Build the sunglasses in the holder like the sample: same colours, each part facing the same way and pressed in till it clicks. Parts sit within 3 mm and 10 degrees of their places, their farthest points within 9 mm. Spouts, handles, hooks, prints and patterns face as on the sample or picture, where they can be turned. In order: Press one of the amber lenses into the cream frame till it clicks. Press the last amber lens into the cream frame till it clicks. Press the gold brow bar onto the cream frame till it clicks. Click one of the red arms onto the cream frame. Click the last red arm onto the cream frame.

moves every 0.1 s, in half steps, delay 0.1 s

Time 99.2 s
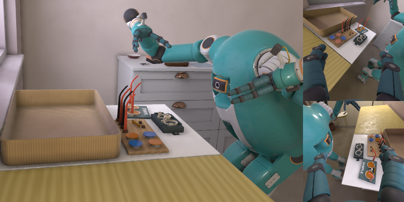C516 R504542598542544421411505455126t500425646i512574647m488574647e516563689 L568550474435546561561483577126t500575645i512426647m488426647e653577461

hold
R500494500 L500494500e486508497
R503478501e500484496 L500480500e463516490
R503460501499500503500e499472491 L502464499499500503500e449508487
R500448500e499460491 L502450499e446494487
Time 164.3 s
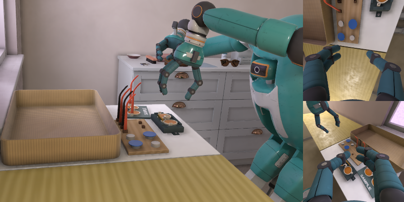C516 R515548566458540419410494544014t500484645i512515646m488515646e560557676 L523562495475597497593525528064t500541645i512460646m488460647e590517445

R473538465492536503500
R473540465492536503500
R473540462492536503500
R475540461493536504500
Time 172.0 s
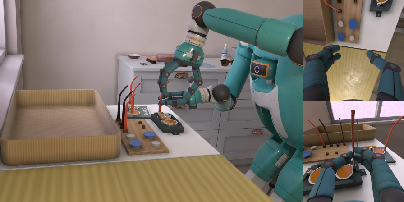C516 R518589563402516485485500599000t500493644i512507646m488508646e598605637 L523562495475597497593525528064t500541645i512460646m488460647e590517445

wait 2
R500508500501500497500
R500514500
R500518500501500497500
R500522500501500494500
R500522500e498500504
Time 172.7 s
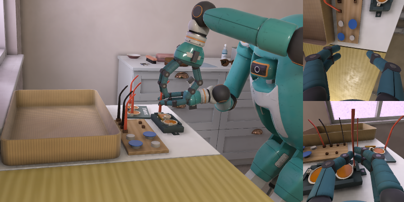C516 R517589563402516485485500599000t500493644i512507646m488508646e598605637 L523562495475597497593525528064t500541645i512460646m488460647e590517445

Rt500529481i500476487
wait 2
R500514500501500497500
R500508500502500499500
R500508500
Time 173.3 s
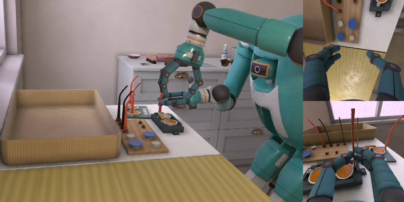C516 R517589563402516485485500599000t500493644i512507646m488508646e597605637 L523562495475597497593525528064t500541645i512460646m488460647e590517445

R500508500
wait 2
R500506500t500522487i500481491m500481491
Rt500508496i500493497m500493497
R500504500t500499500i500501500m500501500
Rt500498500i500502500m500502500
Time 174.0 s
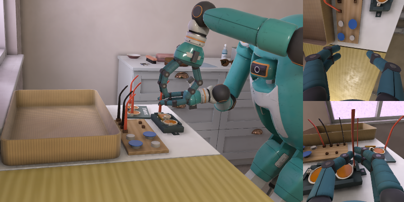C516 R517589563402517485485500599000t500492644i512508646m488508646e598605637 L523562495475597497593525528064t500541645i512460646m488460647e590517445

R500502500t500497500i500503500m500503500
R503498501t500497500i500504500m500504500
R515496502t500494500i500505500m500505500
R527494502t500496501
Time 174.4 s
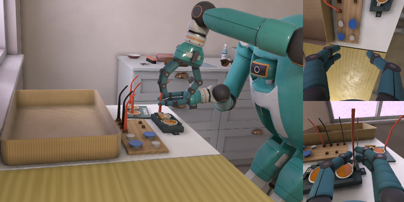C516 R518589563403517485485500599006t500489645i512512647m488512647e598605637 L523562495475597497593525528064t500541645i512460646m488460647e590517445

R530480488t500497501m500502500e509504485
R527468468e498504463
R510480446500498500500t500499500e488502448
R491498430500494500500e478498443
